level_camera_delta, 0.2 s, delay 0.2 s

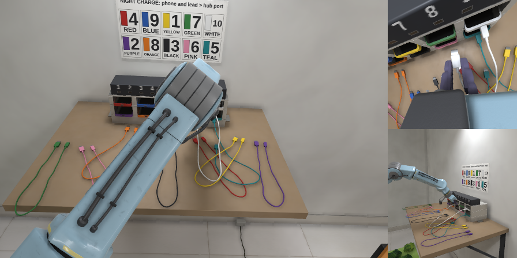R 32 478 843, 7 78 62, 99 1 -12, 15. Camera 609, 3 56 83, 100 -5 0

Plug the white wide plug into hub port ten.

R569471515501486499485
